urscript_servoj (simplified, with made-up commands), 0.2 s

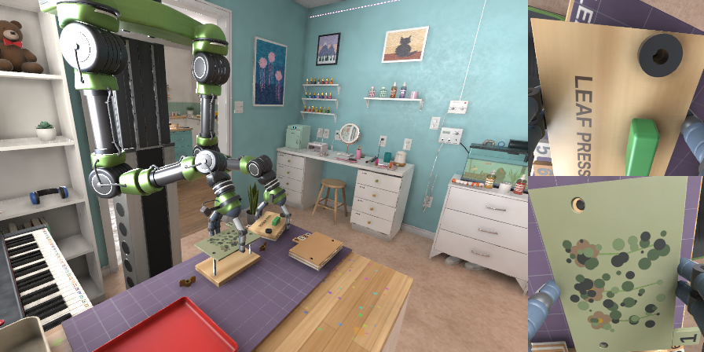R joints -24 -6 117 -20 -75 -150, 454 -95 960, 1 0 -100, -99 12 -1, 104, tips 0 -60 146, 12 61 147, -12 61 147. L joints -8 -13 112 -11 -61 -160, 442 184 894, -1 -3 -100, 99 16 -1, 104, tips 0 61 146, 12 -60 147, -12 -60 147. Torso joints 734. Base. Camera 903 -597 1370, -52 80 -30, 83 56 4
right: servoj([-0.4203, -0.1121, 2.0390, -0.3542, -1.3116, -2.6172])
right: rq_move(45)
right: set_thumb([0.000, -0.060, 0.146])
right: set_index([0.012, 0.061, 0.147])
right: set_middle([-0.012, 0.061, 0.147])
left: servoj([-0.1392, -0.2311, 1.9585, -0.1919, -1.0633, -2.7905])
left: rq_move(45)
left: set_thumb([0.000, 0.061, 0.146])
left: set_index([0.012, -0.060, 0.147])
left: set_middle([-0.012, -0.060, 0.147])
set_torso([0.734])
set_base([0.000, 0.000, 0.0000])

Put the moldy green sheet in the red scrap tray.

right: servoj([-0.4134, -0.1090, 2.0377, -0.3597, -1.3182, -2.6086])
right: rq_move(74)
right: set_thumb([0.000, -0.039, 0.147])
right: set_index([0.012, 0.043, 0.149])
right: set_middle([-0.012, 0.042, 0.149])
left: servoj([-0.1384, -0.2317, 1.9607, -0.1902, -1.0640, -2.7913])
left: rq_move(75)
left: set_thumb([0.000, 0.032, 0.147])
left: set_index([0.012, -0.032, 0.147])
left: set_middle([-0.012, -0.032, 0.147])
set_base([0.000, 0.000, -0.0001])
